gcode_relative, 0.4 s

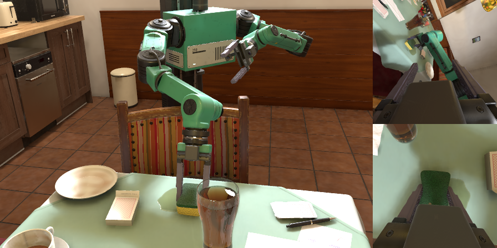R 635 -430 23, 30 -30 -91, -71 -71 0, 53. L 397 -125 260, 47 -86 -18, -20 -30 93, 80. Camera 1276 -831 557, -78 48 -40, 53 85 -3

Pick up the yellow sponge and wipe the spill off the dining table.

T1 G91 G1 X-37.1 Y-42.7 Z0.4 A-0.2 B-0.1 C-0.2 S48.6
T2 G91 G1 X0.1 Y-0.5 Z-0.1
